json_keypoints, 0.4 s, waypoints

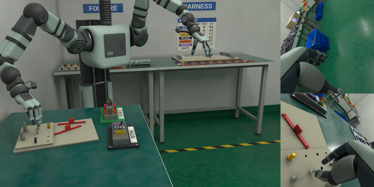R 368 -549 59, 8 2 -100, 98 20 8, 8, tips 12 24 105, 13 54 106, 5 37 62, -8 34 55. L 481 289 236, 0 0 -100, -100 0 0, 81, tips 13 10 103, 18 -89 104, 3 -89 105, -11 -90 102. Base. Camera 1299 -837 416, -73 63 -27, 66 75 -3
{"right": {"points": [357.9, -551.0, 178.3, 354.1, -551.8, 57.6, 381.5, -546.2, 59.9], "thumb": [12.2, 24.5, 104.8], "index": [12.8, 53.6, 106.0], "middle": [5.3, 36.5, 62.3], "ring": [-8.2, 33.9, 55.3]}, "left": {"points": [481.2, 288.5, 355.8, 430.7, 288.5, 235.8, 531.3, 288.5, 235.7], "thumb": [12.6, 10.3, 103.3], "index": [17.7, -89.0, 104.3], "middle": [3.4, -89.5, 105.3], "ring": [-10.5, -90.1, 102.1]}, "base": [0.0, 0.0, 0.000]}

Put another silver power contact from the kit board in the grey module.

{"right": {"points": [356.9, -552.2, 172.4, 352.8, -553.2, 51.6, 380.1, -547.7, 53.9], "thumb": [12.4, 24.4, 104.8], "index": [12.8, 54.0, 106.0], "ring": [-8.2, 33.9, 54.5]}, "left": {"points": [481.1, 288.9, 355.7, 430.7, 288.9, 235.7, 531.3, 288.9, 235.7]}, "base": [0.1, -0.2, 0.000]}
